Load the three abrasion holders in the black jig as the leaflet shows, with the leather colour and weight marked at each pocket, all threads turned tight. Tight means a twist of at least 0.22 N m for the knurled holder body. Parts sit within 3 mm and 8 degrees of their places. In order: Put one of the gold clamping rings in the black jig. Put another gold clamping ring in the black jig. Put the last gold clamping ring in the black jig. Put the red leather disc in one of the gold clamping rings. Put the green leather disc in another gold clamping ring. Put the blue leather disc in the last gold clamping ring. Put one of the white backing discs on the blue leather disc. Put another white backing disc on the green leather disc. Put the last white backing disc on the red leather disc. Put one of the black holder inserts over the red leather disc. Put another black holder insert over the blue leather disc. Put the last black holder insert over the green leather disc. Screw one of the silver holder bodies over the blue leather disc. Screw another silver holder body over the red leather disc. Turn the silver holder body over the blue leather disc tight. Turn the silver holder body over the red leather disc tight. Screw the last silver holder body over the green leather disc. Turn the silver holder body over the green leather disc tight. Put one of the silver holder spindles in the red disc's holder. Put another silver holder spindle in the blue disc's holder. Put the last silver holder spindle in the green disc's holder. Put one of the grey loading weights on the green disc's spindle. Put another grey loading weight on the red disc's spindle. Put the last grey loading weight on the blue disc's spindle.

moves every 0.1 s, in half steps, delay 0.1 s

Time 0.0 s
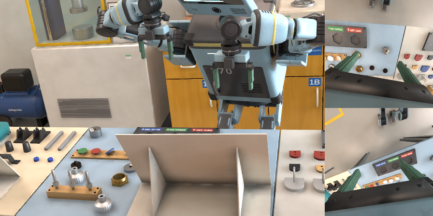C523 R480643708501600500591500459110e430614761 L547656644500600499591499459110e622615648

hold
R500496500e497508491 L500496500e499506496
R500484500e493516476 L500484500e494512491
R500470500e495516466 L500470500e493510490
R500458500499500501500e499508465 L500458500499500501500e490500493
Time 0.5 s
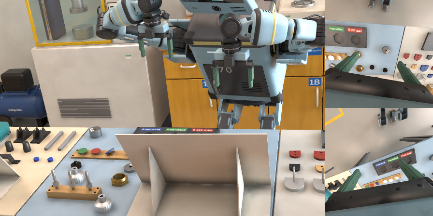C523 R480639708501600500591499459110e429616756 L547652644500600499591499459110e621617647

R499452501e502492473 L500450500e489492494
R501452501e504472490 L500450503e490482498
R501460501e504464501 L500460503e492478500
R500464500e503462506 L500464500e493478501
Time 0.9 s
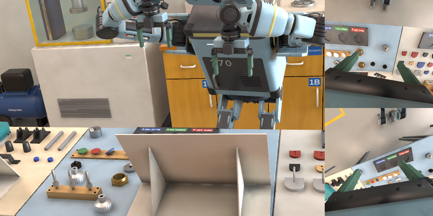C523 R480629708500600499591500459110e430611753 L547642644500600499591500459110e619614646

R500464500e503464506 L500464500e494476503
R500466500e503466506 L500466500e496476501
R500464500e503464506 L500464500e496474504
R500464500e503466506 L500464500e496474504
